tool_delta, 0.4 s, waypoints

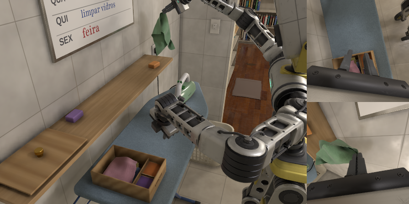R 57 250 1399, -69 54 48, -48 -84 25, 2. L 23 574 767, -5 86 50, 58 43 -69, 30. Base. Camera 1653, -1 50 87, 100 2 0

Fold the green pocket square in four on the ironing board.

R499521446513504502501 L523500508504521489500
